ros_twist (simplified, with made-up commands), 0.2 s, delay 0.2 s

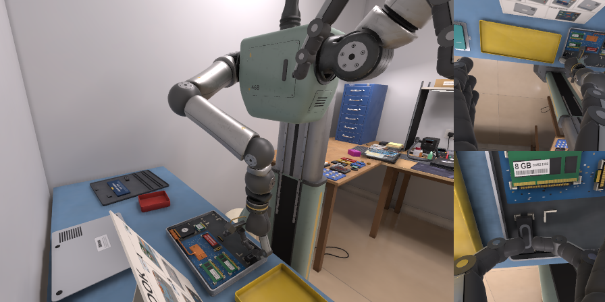R 305 131 29, 1 -3 -100, -4 -100 3, 6, tips 0 -14 129, 23 99 133, 0 10 131, -23 103 129. L 412 364 513, 0 0 -100, 0 -100 0, 126, tips 0 76 145, 23 -74 147, 0 -74 147, -23 -74 147. Base. Camera 690 464 482, -62 -73 -28, -77 64 3

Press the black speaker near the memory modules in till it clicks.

right_twist: {linear: {x: -0.001, y: 0.000, z: -0.052}, angular: {x: 0.00, y: 0.00, z: 0.00}}
right_gripper: {position: 0.000}
right_thumb: {thumb_x: 0.000, thumb_y: 0.009, thumb_z: 0.000}
right_index: {index_x: 0.000, index_y: 0.000, index_z: 0.000}
right_middle: {middle_x: 0.000, middle_y: -0.005, middle_z: 0.000}
right_ring: {ring_x: 0.000, ring_y: 0.000, ring_z: 0.000}
left_twist: {linear: {x: 0.000, y: 0.000, z: 0.000}, angular: {x: 0.00, y: 0.00, z: 0.00}}
left_gripper: {position: 0.126}
left_thumb: {thumb_x: 0.000, thumb_y: 0.000, thumb_z: 0.000}
left_index: {index_x: 0.000, index_y: 0.000, index_z: 0.000}
left_middle: {middle_x: 0.000, middle_y: 0.000, middle_z: 0.000}
left_ring: {ring_x: 0.000, ring_y: 0.000, ring_z: 0.000}
cmd_vel: {linear: {x: 0.000, y: 0.000}, angular: {z: 0.00}}
